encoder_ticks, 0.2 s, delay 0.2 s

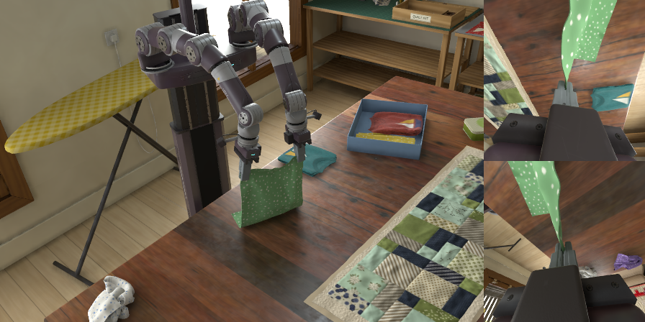R joints -14 77 0 57 -14 50 -64, 585 -101 266, 0 -19 -98, 100 -5 0, 5. L joints -9 70 16 47 -5 48 -80, 592 116 263, 1 6 -100, -100 5 -1, 2. Torso joints 989. Base. Camera 1784 -619 1214, -76 33 -56, 45 89 -9
1889,2930,2043,2692,1892,2616,1319,5,1940,2839,2233,2578,1990,2589,1137,2,989,0,0,2048

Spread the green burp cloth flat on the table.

1889,2892,2058,2701,1894,2628,1315,0,1941,2805,2245,2587,1991,2603,1136,0,972,0,0,2048
